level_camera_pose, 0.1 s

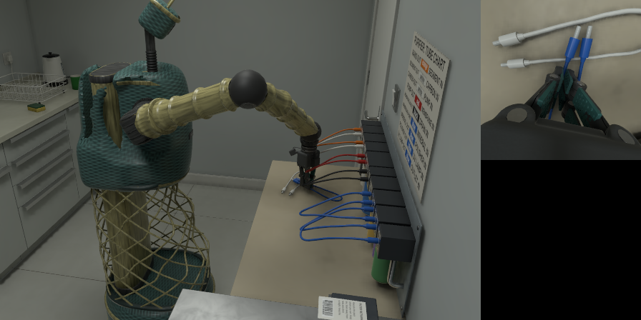R 279 830 1594, 1 100 0, 77 0 64, 5. Base. Camera 1688, 0 41 91, 100 0 0
R570708649501600500577500564005 B500500500

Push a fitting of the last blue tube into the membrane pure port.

R568707646501600500569500573000
